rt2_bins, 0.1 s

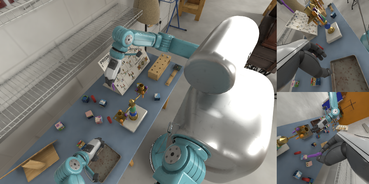R 485 66 343, 26 4 -97, -16 99 -1, 1, tips 15 36 124, 16 60 125, 7 45 63. L 401 339 145, 0 0 -100, -33 94 0, 40, tips 15 -19 124, 24 -74 126, 6 -74 125. Base. Camera 145 347 875, 31 -46 -83, -85 -52 -3

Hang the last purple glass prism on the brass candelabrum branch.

0 117 143 129 127 129 140 254 128 128 128 128 128 128 128 128 128 128 128 128 128 128 128 149 128 128 128 128 128 128 128 128 128 128 128 128
